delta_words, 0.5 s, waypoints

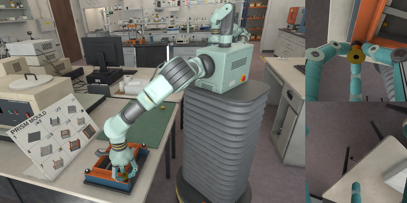R 441 319 1380, 0 100 0, -99 0 12, 142, tips 0 -82 147, 71 41 147, -71 41 147. L -152 597 535, -1 100 -1, -46 0 89, 21, tips 0 18 145, 15 -8 145, -17 -10 145. Base. Camera 692, -3 44 90, 100 6 0

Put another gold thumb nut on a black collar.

R right 1 tipaway 0 L right 3 down 2 away 2 cw 67 close 3t499474485i466515474m537521468 B500500500
